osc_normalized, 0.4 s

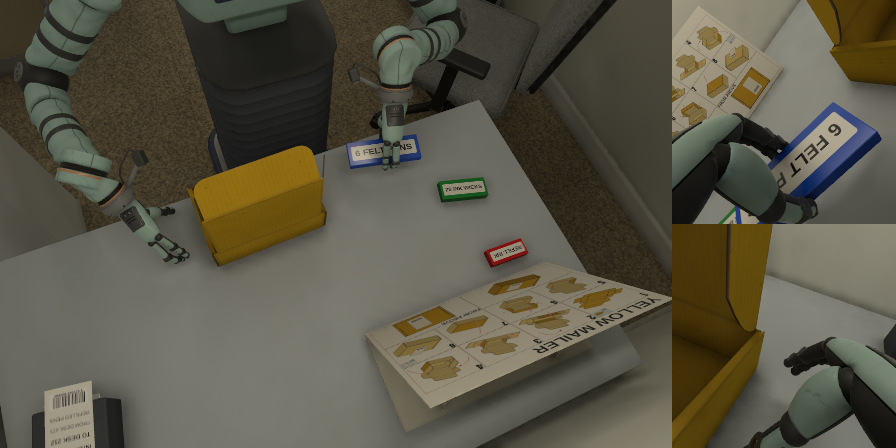R 438 -303 865, 0 50 -87, 100 -1 0, 81, tips 13 -11 103, 18 89 104, 4 90 105. L 413 149 895, 0 0 -100, -97 23 0, 54, tips 12 -9 104, 17 -78 107, 3 -73 105. Base. Camera 844 -183 1760, -33 19 -93, 36 93 6

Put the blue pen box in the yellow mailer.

[0.000, 0.000, 0.000, 0.000, 0.000, 0.000, -1.00, 0.000, 0.000, 0.000, 0.000, 0.000, 0.000, 0.000, 0.000, 0.000, -0.170, -0.505, 0.080, 0.009, -0.005, -0.069, 0.04, 0.000, 0.000, 0.000, 0.000, 0.000, 0.000, 0.000, 0.000, 0.000, 0.000, 0.000, 0.000]
